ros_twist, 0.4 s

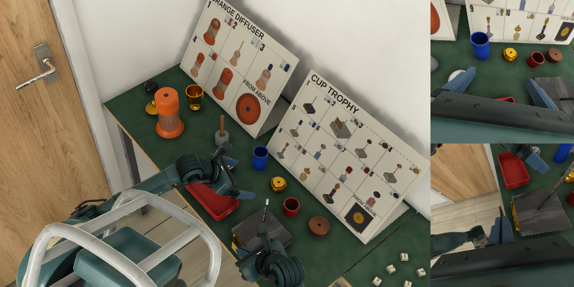R 388 16 859, 19 67 -72, 96 -28 0, 3. L 577 154 837, 64 -37 -68, -50 -87 0, 110. Base. Camera -76 -254 2021, 48 37 -80, 61 -79 0

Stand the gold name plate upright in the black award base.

right_twist: {linear: {x: 0.086, y: 0.040, z: -0.007}, angular: {x: 0.00, y: 0.00, z: 0.00}}
right_gripper: {position: 0.000}
left_twist: {linear: {x: 0.000, y: 0.000, z: 0.000}, angular: {x: 0.00, y: 0.00, z: 0.00}}
left_gripper: {position: 0.110}
cmd_vel: {linear: {x: 0.000, y: 0.000}, angular: {z: 0.000}}
